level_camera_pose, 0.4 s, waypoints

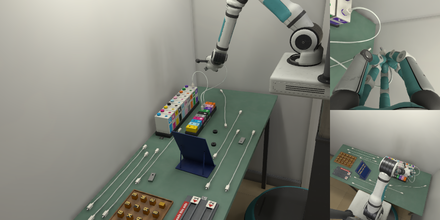R 210 696 1790, -7 52 85, 87 -38 30, 5, tips 0 -9 142, 14 -3 147, 10 8 143, -6 6 144, -9 -4 152. Base. Camera 1775, -5 48 88, 99 10 0
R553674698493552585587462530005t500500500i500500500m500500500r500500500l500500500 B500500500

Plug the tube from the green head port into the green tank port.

R544675692478552582560441554000t500504497i479505486m490493493r510490491l529511482
